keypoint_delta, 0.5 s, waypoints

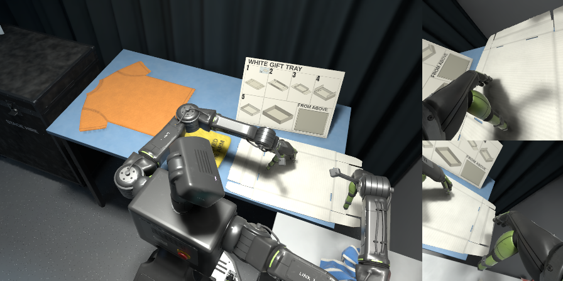R 478 910 521, 0 100 0, 48 0 88, 96, tips 15 -12 123, 21 106 124, 4 106 125, -13 107 122, -28 104 102. L 303 1052 734, -2 100 0, -93 -2 -37, 96, tips 15 12 123, 21 -106 124, 4 -106 125, -13 -107 122, -28 -104 102. Base. Camera 1892, 1 78 63, 100 -1 0

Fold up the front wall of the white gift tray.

R500500500 L499502500501500499501500499 B500500500
